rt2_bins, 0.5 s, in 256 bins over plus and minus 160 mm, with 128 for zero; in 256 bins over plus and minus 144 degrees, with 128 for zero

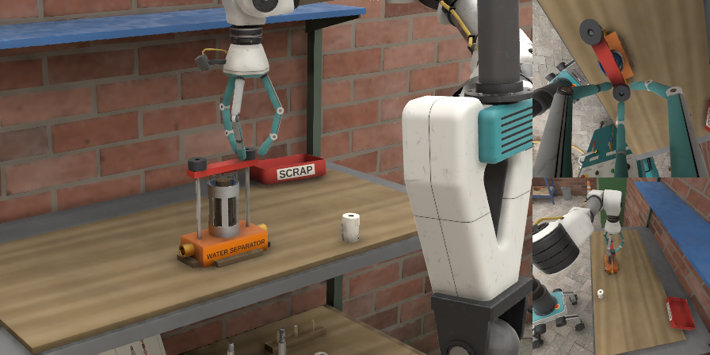R 577 -158 207, 0 1 -100, 38 -93 -1, 41, tips 0 -27 200, 23 13 199, -23 13 200. Base. Camera -491 1066 637, 61 -74 -29, -77 -64 -1

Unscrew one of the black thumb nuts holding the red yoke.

0 128 128 128 128 128 110 215 128 133 128 124 125 129 133 125 128 128 128 128
